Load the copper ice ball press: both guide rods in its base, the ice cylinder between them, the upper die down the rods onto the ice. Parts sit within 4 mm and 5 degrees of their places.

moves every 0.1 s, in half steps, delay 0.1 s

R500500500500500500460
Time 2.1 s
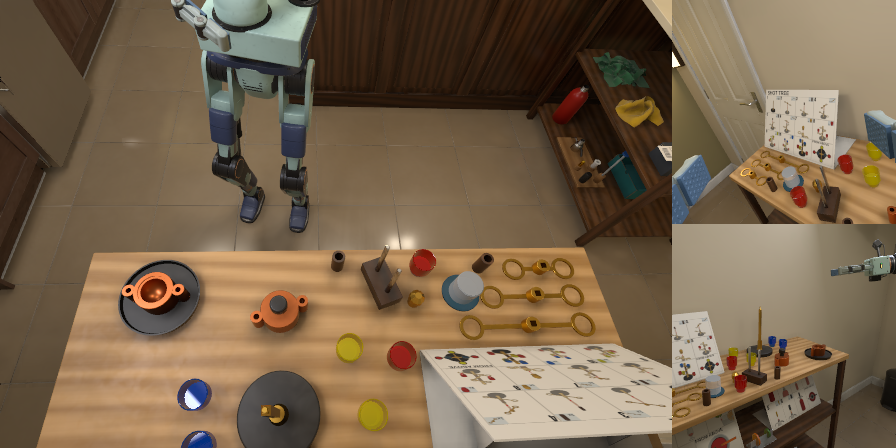C561 R486575372574517435433508426138e446520492

R505512495502500502460
R514530488503500505460
R525554480505502507460
R535574473507502509460
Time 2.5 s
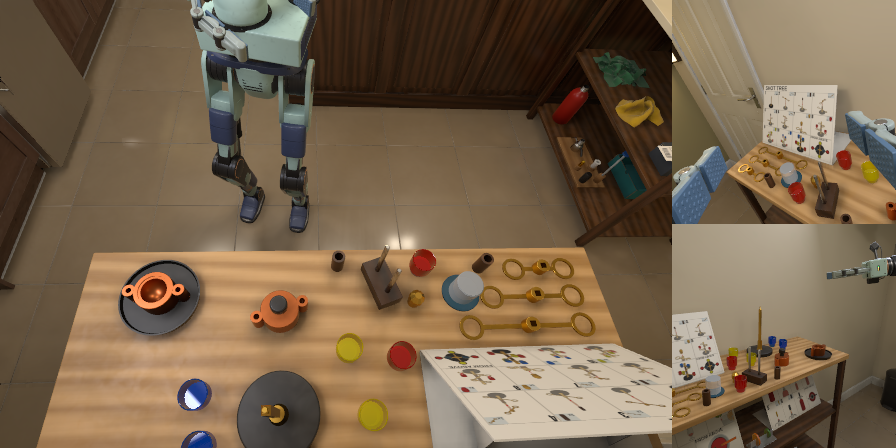C561 R488580370574520435433507426107e446520490

R540586468506502511460
R542592466508504511460
R543594468508504511468
R543590468508502511500
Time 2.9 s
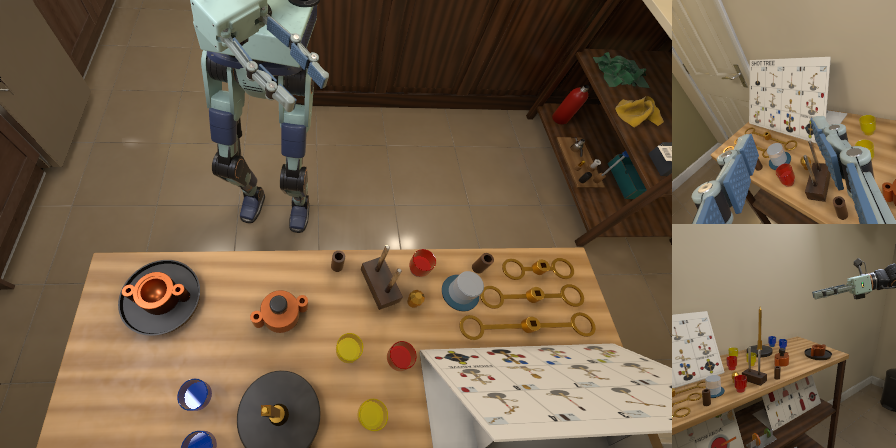C561 R496599363571529435431506428048e450520476

R542592466508502511500
R542590466508504511500
R541590468508504511500
R541590468508504513500
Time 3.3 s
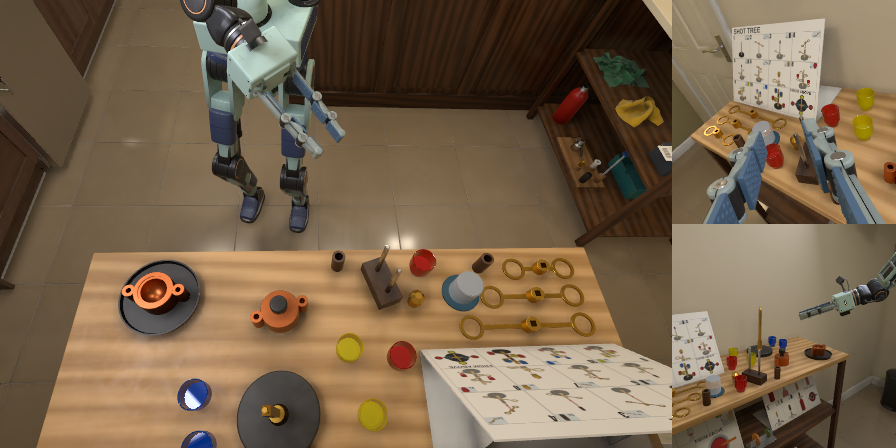C561 R506618356567538436430505429038e457523458

R542592466508504513500
R542590466508504511500
R544592466508502511500e557546434
R544592464508502511500
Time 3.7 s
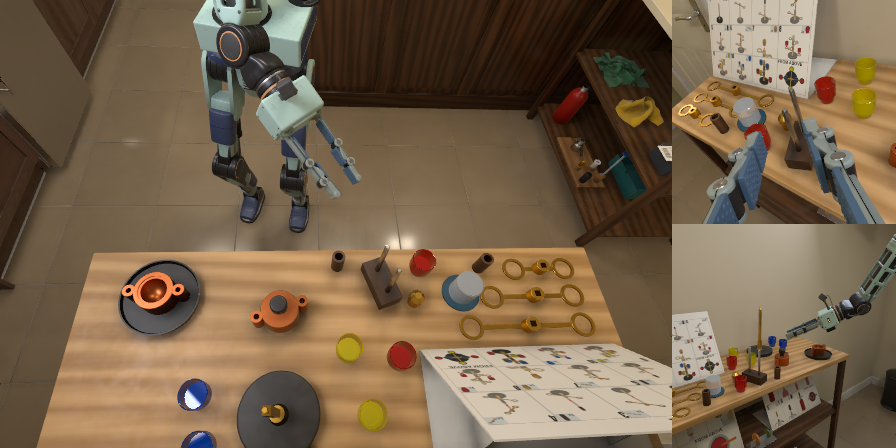C561 R515638348562548438428503431038e466530442

R542588466506504511500
R538582467506504511500
R530566474506504511500
R523548481
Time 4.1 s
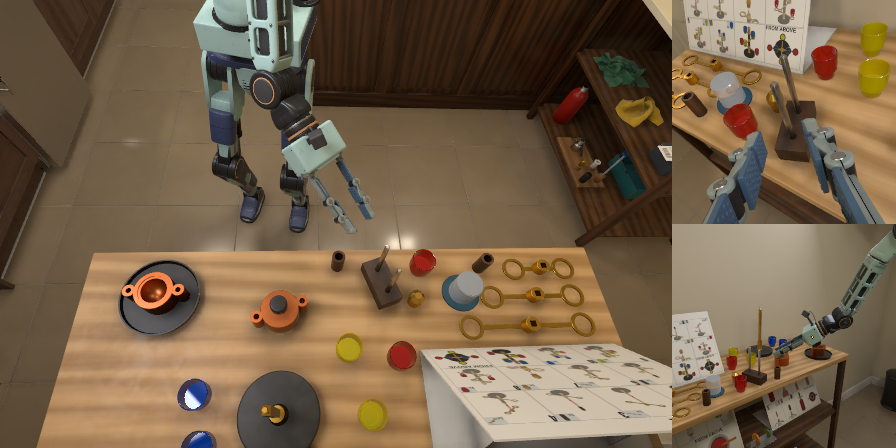C561 R524657341557557440427501432038e477541430

R514528488501502504500
hold
hold
hold
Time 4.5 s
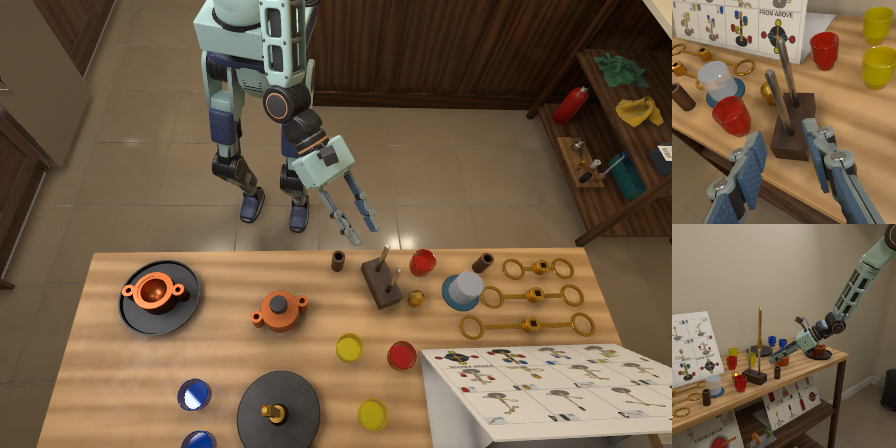C561 R526662339554559440426500433038e482546426

R500500500
R502504498
R510512489
R518522476
R525532468500500498500
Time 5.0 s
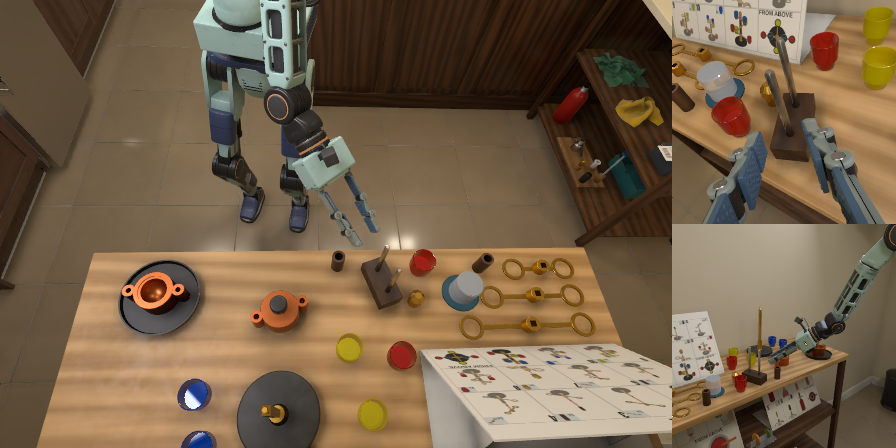C561 R527663338554559440426500433038e482547426

R530536464
R532536465
R531532468
R524524473
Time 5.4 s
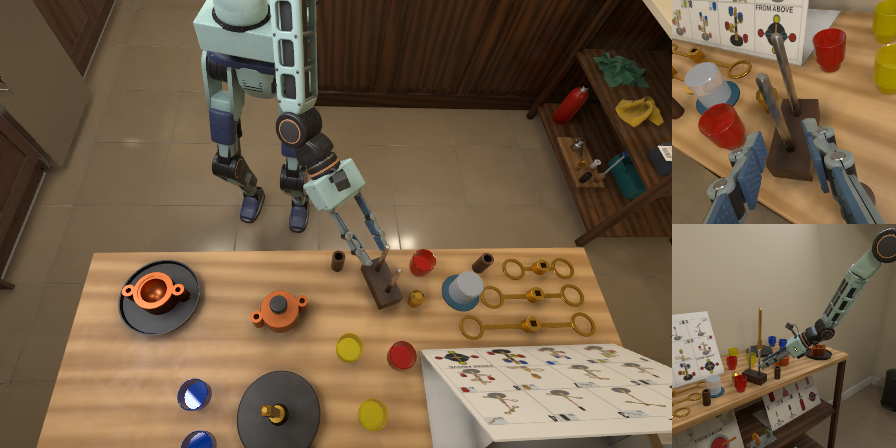C561 R533671331555559440426501433038e486556419

R517518480
hold
hold
R500498500
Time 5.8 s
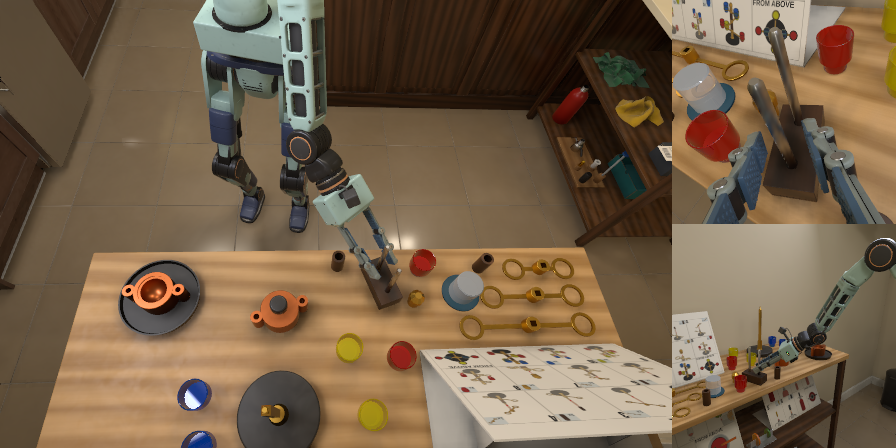C561 R537675326555559440426501433038e488561416

R500500500500500500462
hold
hold
hold
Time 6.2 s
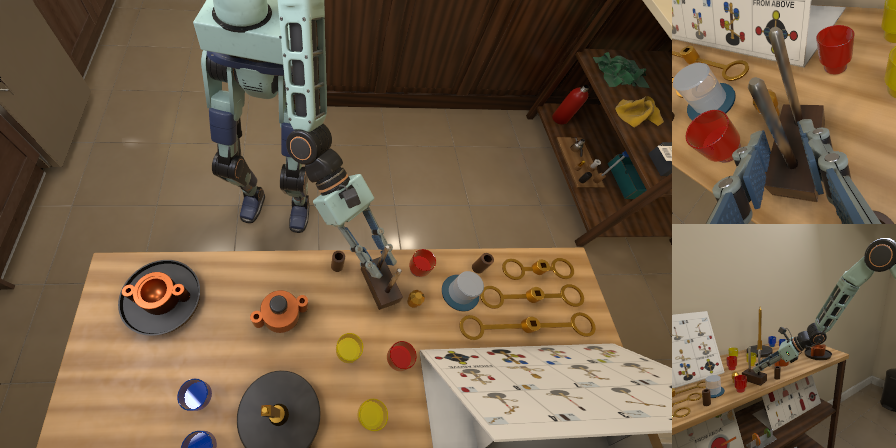C561 R537675327555558440426501433026e488561416

hold
hold
hold
hold
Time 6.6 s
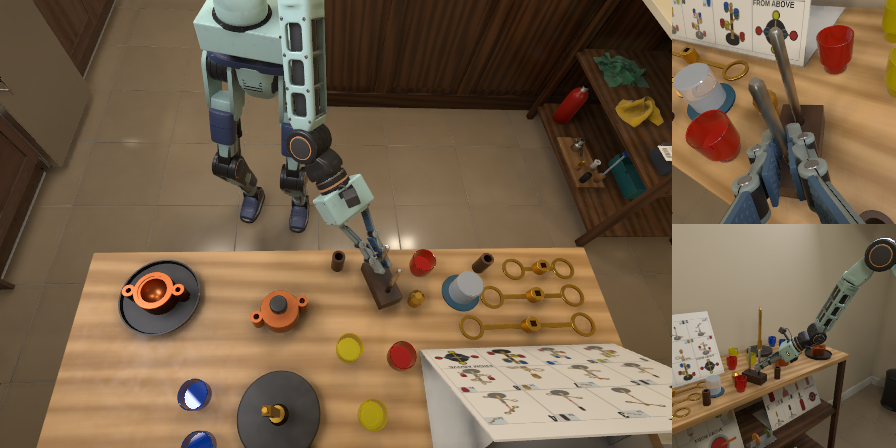C561 R537675327555558440426501433008e488561416

hold
hold
R500478500
R500454500
R498432500
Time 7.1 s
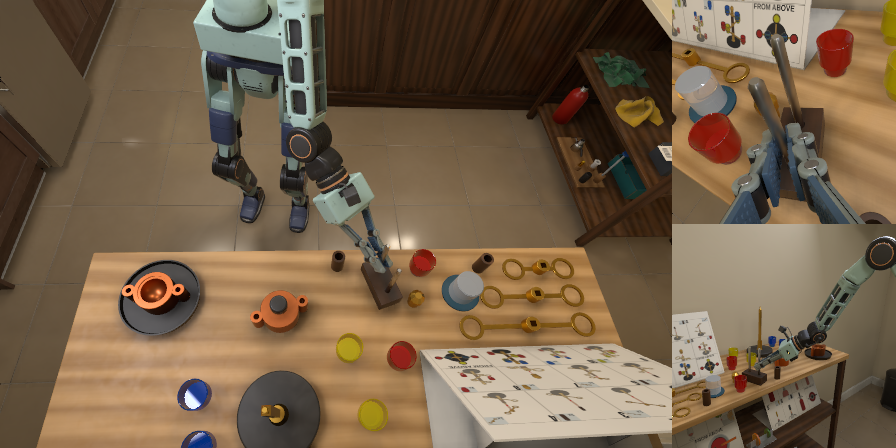C561 R537672326555558440426501433008e488560417

R494424499
R480420497
R462432496500502500500
R436452492500512500500
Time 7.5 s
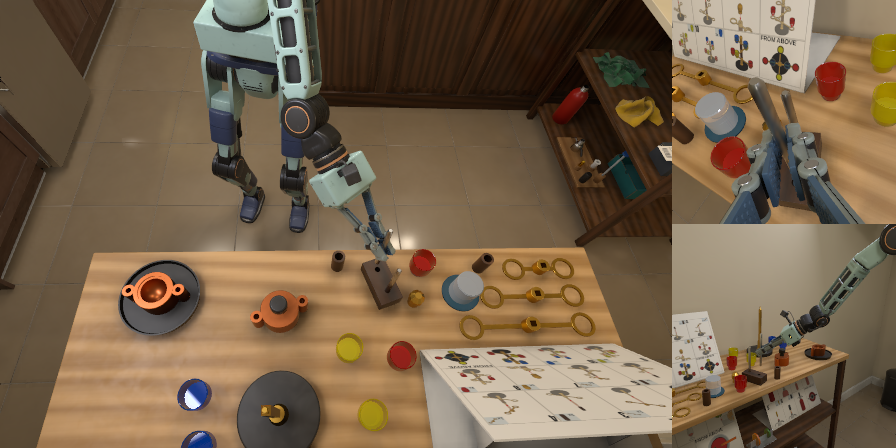C561 R532654326554559440425500434008e478547424

R419472489500522500500
R407484487500524500500
R399488486500524500500
R395490485500522500500
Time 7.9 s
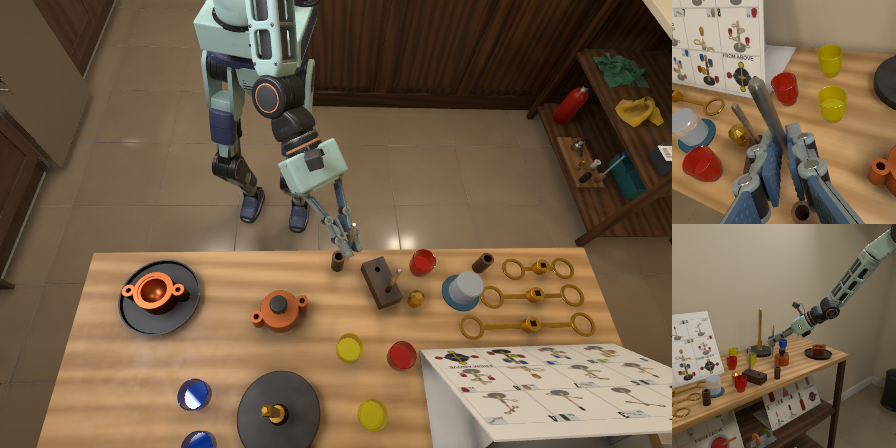C561 R513650324543559432415501447008e474542428

R393490487500522500500
R395492487500522500500
R395492485500524500500
R397490486500524500500
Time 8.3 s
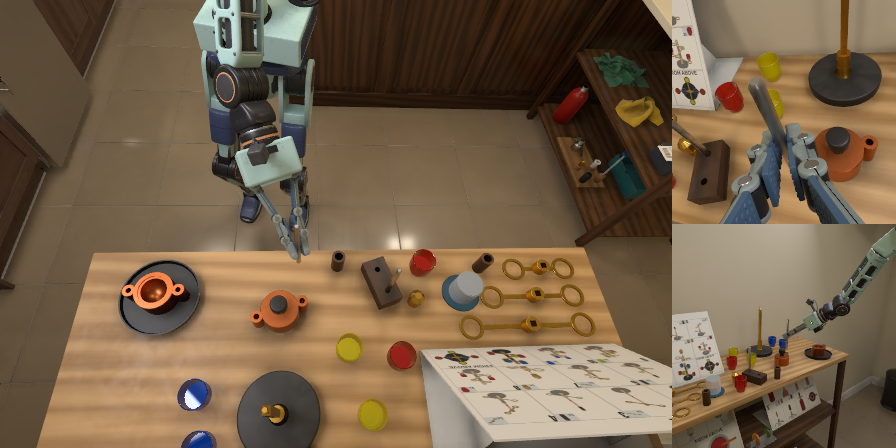C561 R490648321532558425408501462008e469539429

R395490487500524502500
R397494488500524502500
R393498487500528500500
R397504488500528500500
